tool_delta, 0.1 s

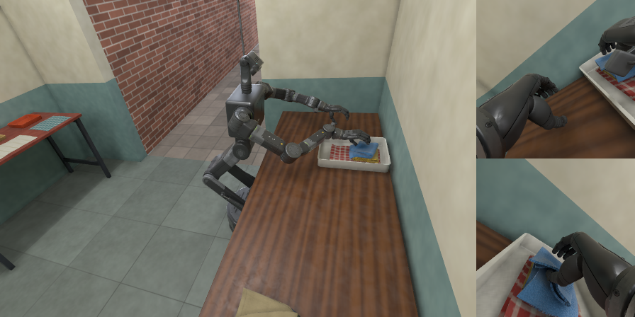R 624 911 1291, 62 76 -17, 72 -65 -24, 40, tips 15 19 124, 21 75 125, 4 74 125, -13 75 122, -28 77 109. L 568 873 1522, 46 87 -20, -82 50 27, 59, tips 15 -10 125, 21 -84 126, 4 -84 126, -13 -84 122, -27 -86 109. Base. Camera 986, -8 58 81, 99 13 0

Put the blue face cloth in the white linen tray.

R500502502499500500499t500500500i500500500m500500500r500500500l500500500 L500500500500500500501t500500500i500500500m500500500r500500500
